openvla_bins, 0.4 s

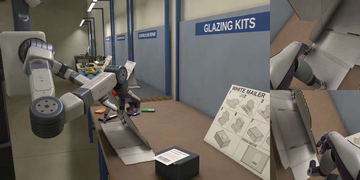R -36 123 1101, -2 99 11, 52 -9 85, 26, tips 16 18 106, 16 75 107, 6 43 75, -10 40 66, -21 39 60. L -124 191 1529, 5 98 19, -98 1 20, 96, tips 15 11 122, 21 -106 124, 4 -112 124, -13 -107 122, -28 -104 102. Base. Camera 480, -3 -98 -18

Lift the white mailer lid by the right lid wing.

192 106 148 129 163 135 70 128 128 128 128 128 128 128 128 128 128 128 128 128 128 128 128 128 128 128 128 128 238 128 128 128 128 128 128 128 132 129 128 128 128 128 128 128 128 128 128
